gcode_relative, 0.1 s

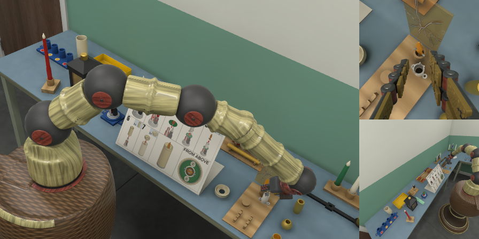R 375 -650 91, 51 23 -83, 42 -91 0, 35. Base. Camera -626 -565 1183, 73 21 -66, 35 -93 9

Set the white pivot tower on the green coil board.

G91 G1 X-0.1 Y-0.3 Z-3.2
